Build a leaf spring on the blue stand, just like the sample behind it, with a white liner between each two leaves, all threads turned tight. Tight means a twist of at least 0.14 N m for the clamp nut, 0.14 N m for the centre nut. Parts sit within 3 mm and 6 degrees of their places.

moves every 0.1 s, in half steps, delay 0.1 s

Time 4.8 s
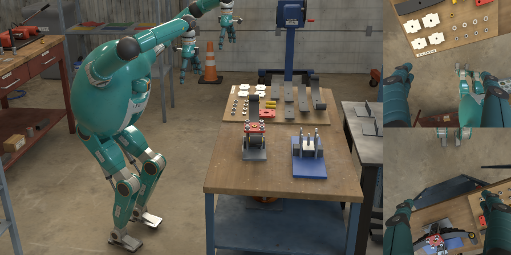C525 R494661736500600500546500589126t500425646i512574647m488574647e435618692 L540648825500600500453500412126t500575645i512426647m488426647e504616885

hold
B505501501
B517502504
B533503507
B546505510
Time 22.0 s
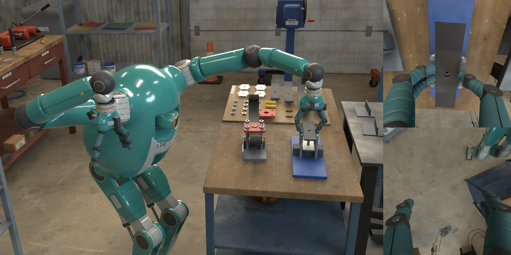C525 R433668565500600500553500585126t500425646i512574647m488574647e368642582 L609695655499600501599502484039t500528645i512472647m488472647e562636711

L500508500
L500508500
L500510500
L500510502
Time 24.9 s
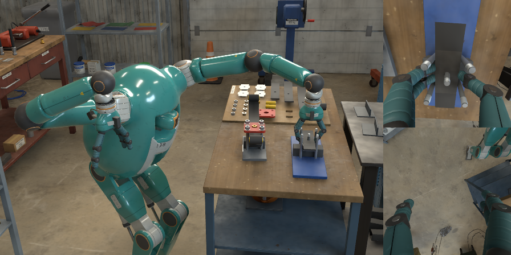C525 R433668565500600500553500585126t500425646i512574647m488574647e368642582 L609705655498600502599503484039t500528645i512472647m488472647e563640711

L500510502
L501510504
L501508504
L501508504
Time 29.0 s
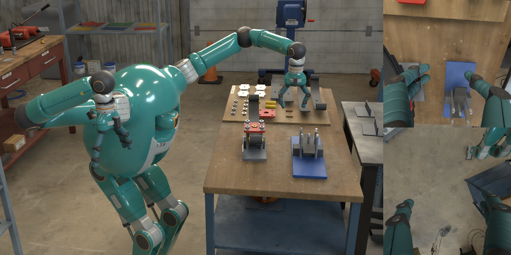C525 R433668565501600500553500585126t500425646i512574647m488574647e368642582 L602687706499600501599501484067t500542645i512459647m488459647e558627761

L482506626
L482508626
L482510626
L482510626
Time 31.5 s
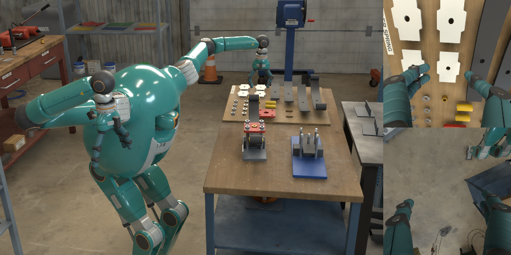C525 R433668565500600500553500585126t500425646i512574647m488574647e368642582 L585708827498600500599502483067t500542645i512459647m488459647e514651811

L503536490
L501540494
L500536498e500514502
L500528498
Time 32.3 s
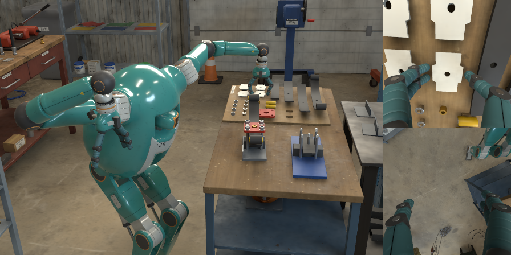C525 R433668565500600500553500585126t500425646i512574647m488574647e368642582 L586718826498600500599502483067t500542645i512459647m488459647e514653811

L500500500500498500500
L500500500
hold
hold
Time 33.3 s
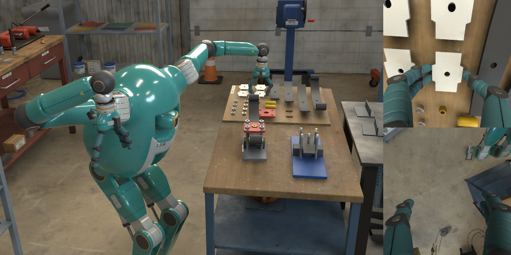C525 R433668565500600500553500585126t500425646i512574647m488574647e368642582 L585718826498600500599502484056t500537645i512464647m488464647e514653811

Lt500496500i500503500m500503500
Lt500491499i500506499m500506499
Lt500487498i500508499m500508499
hold
Li500510498m500510498
Lt500488498
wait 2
L501474494
L504448483
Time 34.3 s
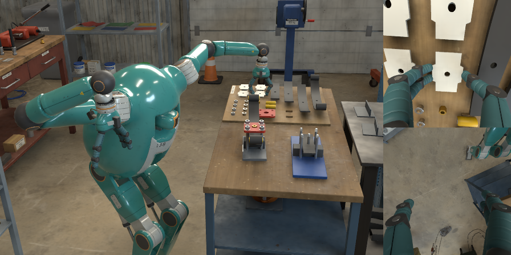C525 R433668565500600500553500585126t500425646i512574647m488574647e368642582 L585718826498600500599502484053t500536645i512466647m488465646e514653811

L508442446
L513448409e504492497
L516454387e513496494
L517462378e521494491
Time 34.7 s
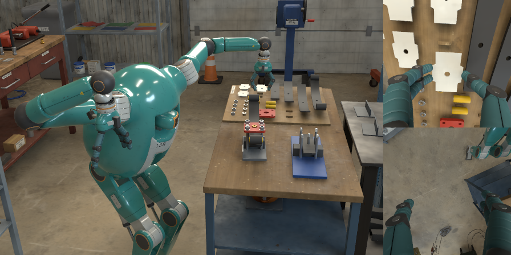C525 R433668565500600500553500585126t500425646i512574647m488574647e368642582 L587707815498600501599502484053t500536645i512466647m488465646e514650811

L518468374498500500500
L518470374
L518474374
L518476372
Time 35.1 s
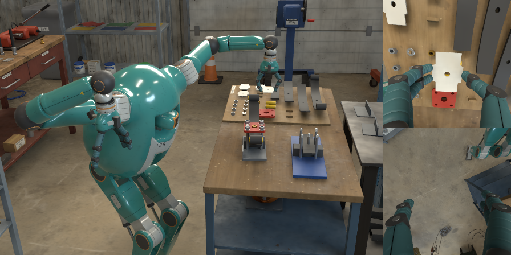C525 R433668565500600500553500585126t500425646i512574647m488574647e368642582 L591699788498600501599502484053t500536645i512466647m488465646e521647808

L518478372
L518478372
L518480372
L518480372
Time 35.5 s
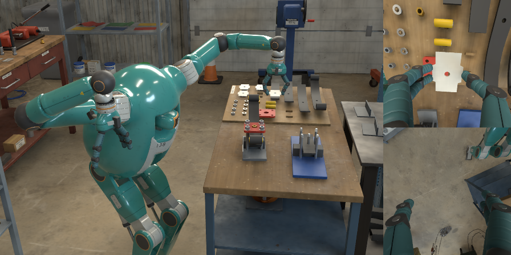C525 R433668565500600500553500585126t500425646i512574647m488574647e368642582 L594694760498600501599502484053t500536645i512466647m488465646e533641800

L518482372
L516484372e560468423
L516484374498502498500e555468417
L518482372
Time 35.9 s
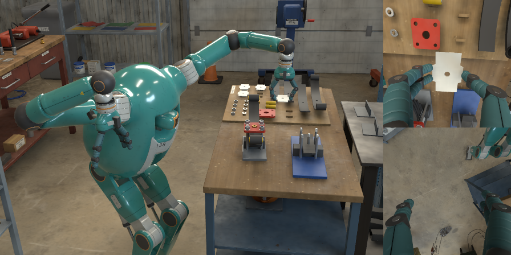C525 R433668565500600500553500585126t500425646i512574647m488574647e368642582 L598690732497600501599503484053t500536645i512466647m488465646e547635785

L518488372
L518490372
L518492372
L518492372
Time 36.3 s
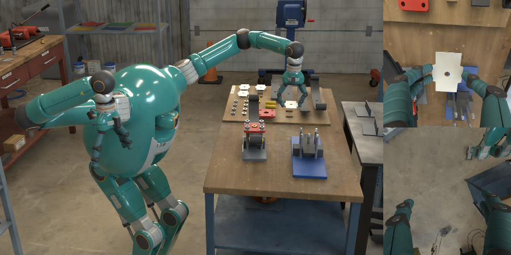C525 R433668565500600500553500585126t500425646i512574647m488574647e368642582 L602687704498600501599502483053t500536645i512466647m488465646e558630763

L516494372e521492378
L516498374
L515502381
L513508395
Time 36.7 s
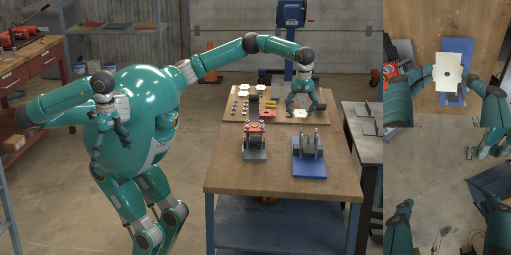C525 R433668565500600500553500585126t500425646i512574647m488574647e368642582 L606685676498600501599502483053t500536645i512466647m488465646e563629736

L512514415500500498500
L511518434
L507522461
L503522481
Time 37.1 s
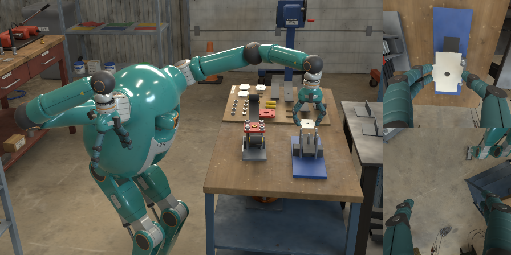C525 R433668565500600500553500585126t500425646i512574647m488574647e368642582 L608688657498600501599502483053t500536645i512466647m488465646e562635714

L501514496
hold
hold
hold
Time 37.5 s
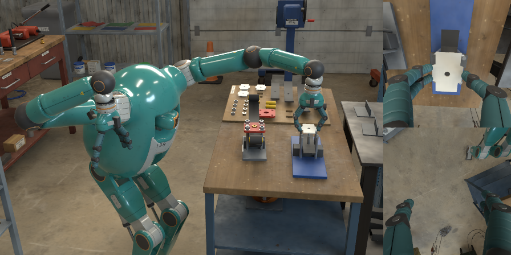C525 R433668565500600500553500585126t500425646i512574647m488574647e368642582 L609691655498600501599502483053t500536645i512466647m488465646e562637711

hold
L502500500
L504500501
L504504501502498500500
L502508500
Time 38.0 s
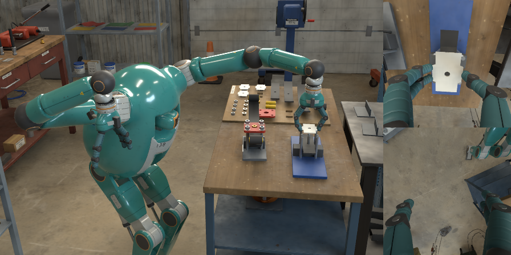C525 R433668565500600500553500585126t500425646i512574647m488574647e368642582 L609691655498600501599502483053t500536645i512466647m488465646e562637711

L500510500
L500510500
L500510500
L500510500
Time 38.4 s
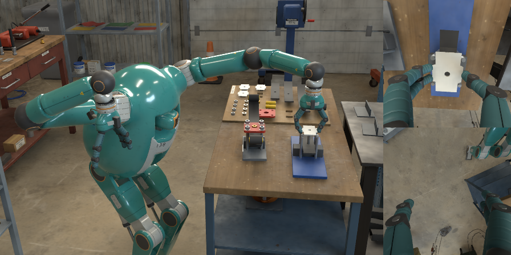C525 R433668565500600500553500585126t500425646i512574647m488574647e368642582 L609694655498600501599502484053t500536645i512466647m488465646e562638711

L500510500
L500510500
L500512500
L500512500
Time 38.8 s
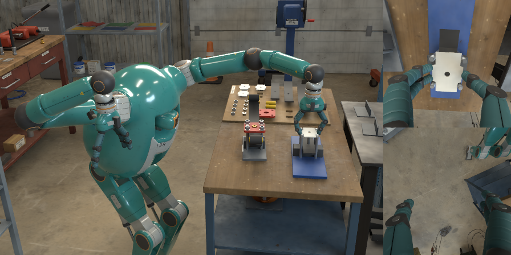C525 R433668565500600500553500585126t500425646i512574647m488574647e368642582 L609696655498600501599502484053t500536645i512466647m488465646e563639711

L500510500
L500510500
L500510500
L500510500
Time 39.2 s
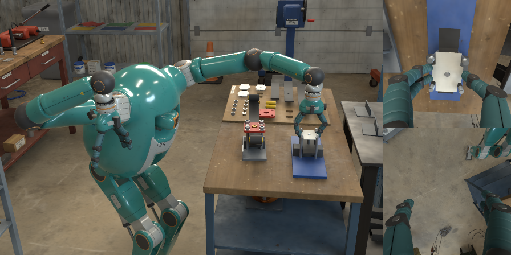C525 R433668565500600500553500585126t500425646i512574647m488574647e368642582 L609698655498600501599502484053t500536645i512466647m488465646e563640711

L500510500
L500512500
L500512500
L500512500
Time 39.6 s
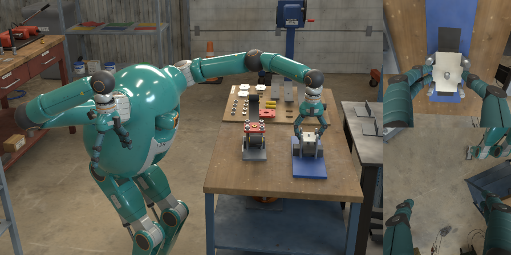C525 R433668565500600500553500585126t500425646i512574647m488574647e368642582 L609701655498600501599502484053t500536645i512466647m488465646e563641712

L500510500
L500510500
L500510500
L500512500
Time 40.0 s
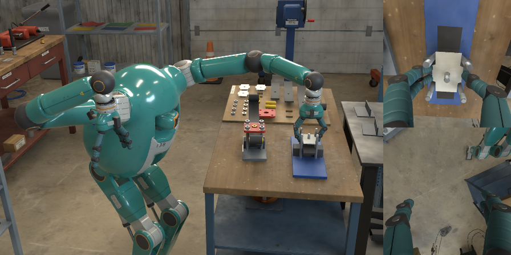C525 R433668565500600500553500585126t500425646i512574647m488574647e368642582 L609703655498600501599502484053t500536645i512466647m488465646e564642712

L500512500
L500510500
L500510500
L500510502
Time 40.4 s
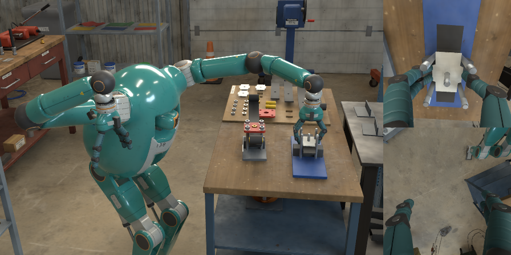C525 R433668565500600500553500585126t500425646i512574647m488574647e368642582 L609705655498600501599502484053t500536645i512466647m488465646e564643712

L500512502
L500512500
L500508500
L500504500
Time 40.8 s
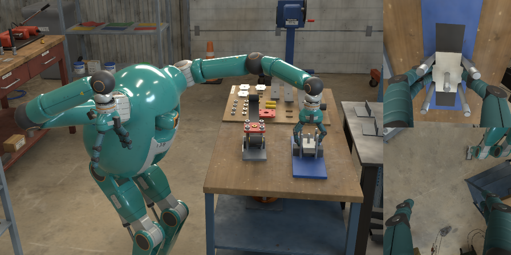C525 R433668565500600500553500585126t500425646i512574647m488574647e368642582 L609708655498600501599502484053t500536645i512466646m488465646e564644712

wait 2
Lt500491498i500507499m500506499
Lt500497500i500502500m500502500
Lt500501500i500499500m500499500
Lt500502500i500498500m500498500
Lt500503500i500497500m500497500
Lt500504500i500496500m500496500
Lt500505500i500495500m500495500
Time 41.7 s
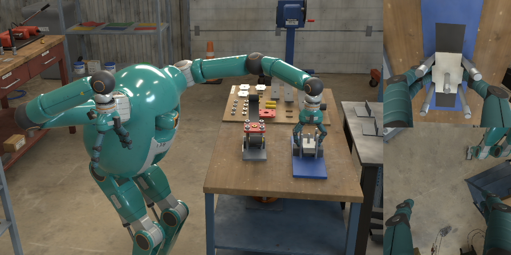C525 R433668565500600500553500585126t500425646i512574647m488574647e368642582 L609708655498600501599502484059t500539646i512463646m488463646e564644712

Lt500503500
hold
hold
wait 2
L500466500
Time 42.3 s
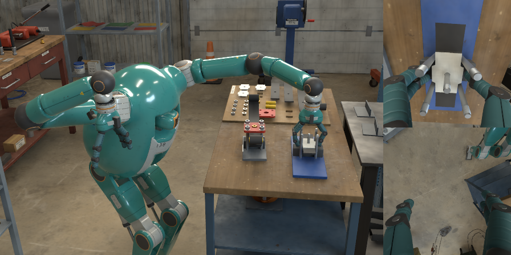C525 R433668565500600500553500585126t500425646i512574647m488574647e368642582 L609708655498600501599502484067t500542646i512459646m488459646e564644712

L500432500
L500412500
L500412500
L500428498
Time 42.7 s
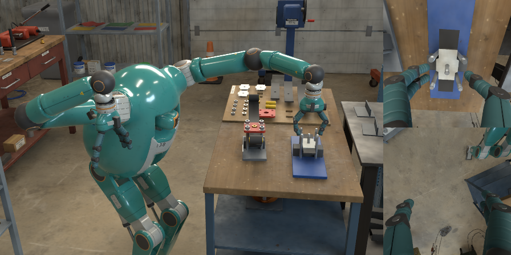C525 R433668565500600500553500585126t500425646i512574647m488574647e368642582 L609693655499600501599502484067t500542646i512459646m488459646e563639712

L500450498
L500476500
L500492500
hold
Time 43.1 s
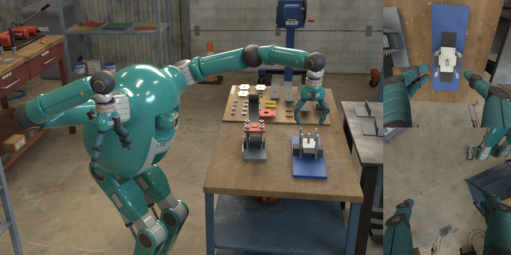C525 R433668565500600500553500585126t500425646i512574647m488574647e368642582 L609684655498600501599502484067t500542646i512459646m488459646e561635709

hold
hold
B499505500
B499513499
B498517498
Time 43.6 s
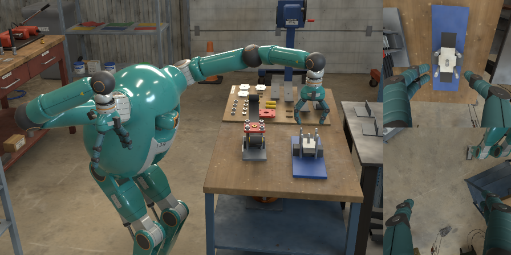C525 R434668565501600500553500585126t500425646i512574647m488574647e368642583 L610684655498600502599502484067t500542646i512459646m488459646e561635709

B498516498
B499509499
hold
hold
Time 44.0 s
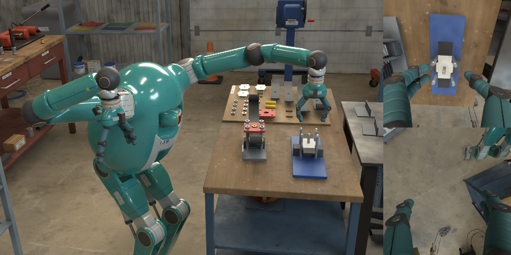C525 R436668572500600500554500584126t500425646i512574647m488574647e371642589 L613684661498600501599502484067t500542646i512459646m488459646e564635715

hold
hold
hold
hold
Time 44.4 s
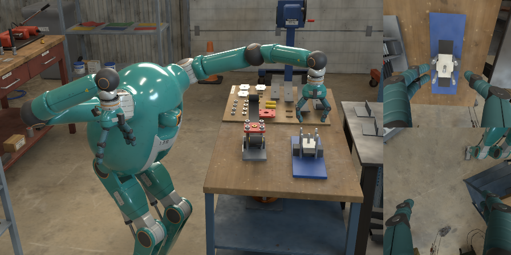C525 R436668571500600500554500584126t500425646i512574647m488574647e371642589 L612684660498600501599502483067t500542646i512459646m488459646e564635714

hold
L498502529
L499502561
L498504593
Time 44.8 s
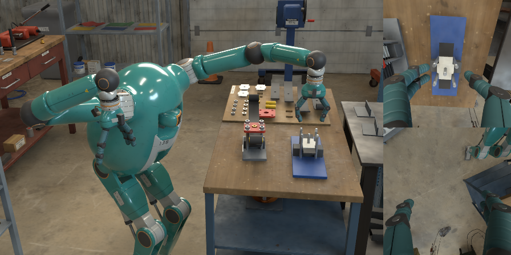C525 R436668571500600500554500584126t500425646i512574647m488574647e371642589 L612685664499600501599502483067t500542646i512459646m488459646e565634717

L497506614
L496506626
L495506630
L493508632500500502500
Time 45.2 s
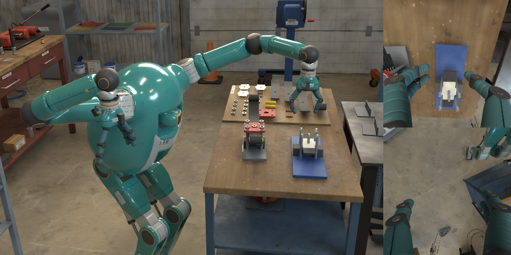C525 R436668571501600500554500584126t500425646i512574647m488574647e371642589 L611686689499600501599501483067t500542646i512459646m488459646e567631744

L493508632
L495508632
L495508630
L495508630
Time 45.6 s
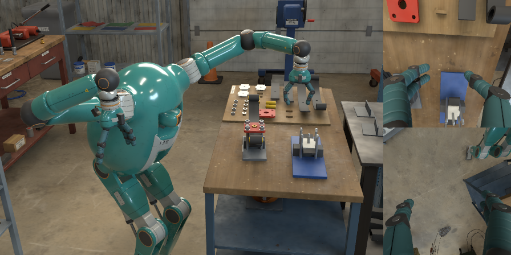C525 R436668571501600500554500584126t500425646i512574647m488574647e370642589 L610688718499600501599501483067t500542646i512459646m488459646e562632770

L495510632
L493510632
L495510630
L495510630
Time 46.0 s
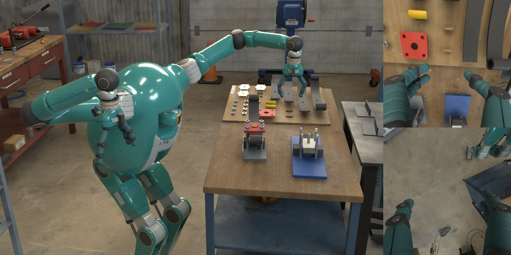C525 R436668571501600500554500584126t500425646i512574647m488574647e370642589 L609690747499600501599501483067t500542646i512459646m488459646e552636789

L495512632
L493514632
L493514630e457516541
L495514632e465520534
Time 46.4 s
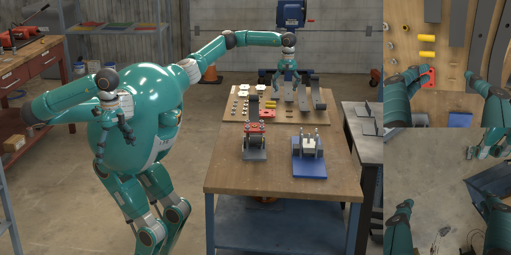C525 R436668571501600500554500584126t500425646i512574647m488574647e370642589 L608693775499600501599501483067t500542646i512459646m488459646e541640802

L495516630
L495520630
L495522628
L493524618
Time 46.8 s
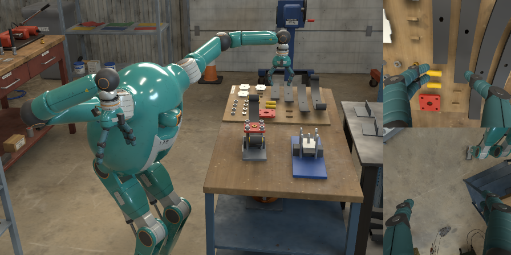C525 R436668571501600500554500584126t500425646i512574647m488574647e370642589 L607697804498600500599502483067t500542646i512459646m488459646e534643808

L495524606
L497526587
L498526567
L498524543
